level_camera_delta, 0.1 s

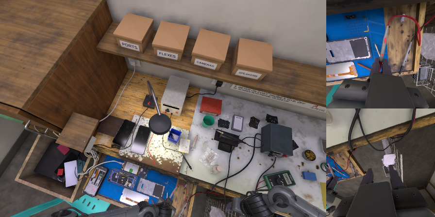R 328 844 -134, -5 97 -22, 92 -4 -38, 46. L 18 970 -124, 10 99 7, 81 -4 -58, 11. Base. Head -6 66. Camera 1749, 0 91 41, 100 0 0

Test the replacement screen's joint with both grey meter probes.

R558501526505508498500 L535514493495482507489 B500500500 E501500
